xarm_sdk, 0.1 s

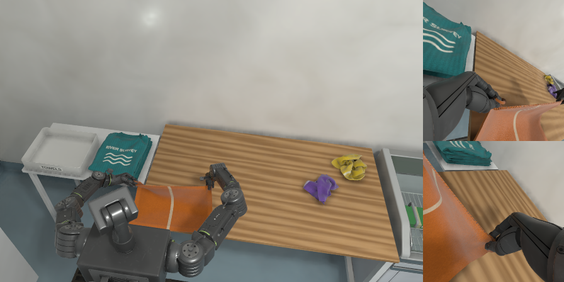R 642 -201 160, -26 -1 -97, 90 36 -24, 0, tips 13 31 105, 19 43 106, 2 37 105, -10 38 102, -23 73 92. L 624 189 144, -12 -95 -29, -92 0 38, 0, tips 10 -36 104, 18 -40 105, 4 -43 106, -11 -38 102, -24 -40 92. Base. Camera -454 -319 1651, 69 7 -72, 14 -99 3
right.set_servo_cartesian([642.2, -200.7, 159.6, -165.8, -4.9, 110.6])
right.set_gripper_position(0)
right.move_thumb(13.3, 31.4, 104.9)
right.move_index(18.8, 42.8, 105.8)
right.move_middle(2.4, 37.4, 105.2)
right.move_ring(-10.5, 38.1, 102.5)
right.move_little(-23.5, 73.5, 92.2)
left.set_servo_cartesian([623.8, 189.3, 143.7, 127.1, -61.5, -40.9])
left.set_gripper_position(0)
left.move_thumb(10.0, -35.6, 104.2)
left.move_index(18.4, -40.2, 104.9)
left.move_middle(3.9, -42.9, 105.5)
left.move_ring(-10.5, -38.1, 101.7)
left.move_little(-23.5, -40.4, 91.7)
base.move(0.0, 0.0, 0.0)

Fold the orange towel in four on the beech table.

right.set_servo_cartesian([625.0, -205.0, 156.6, -172.3, -5.1, 111.1])
right.move_thumb(17.6, 64.5, 86.7)
right.move_index(15.1, 23.2, 96.5)
right.move_middle(4.8, 30.1, 100.8)
right.move_ring(-10.5, 38.2, 102.5)
right.move_little(-23.3, 73.0, 92.5)
left.set_servo_cartesian([604.2, 189.1, 142.0, 120.0, -56.9, -34.8])
left.move_thumb(16.9, -67.0, 85.4)
left.move_index(14.9, -22.2, 95.8)
left.move_middle(4.2, -32.7, 100.0)
left.move_ring(-10.5, -38.9, 101.7)
left.move_little(-23.4, -41.1, 91.7)
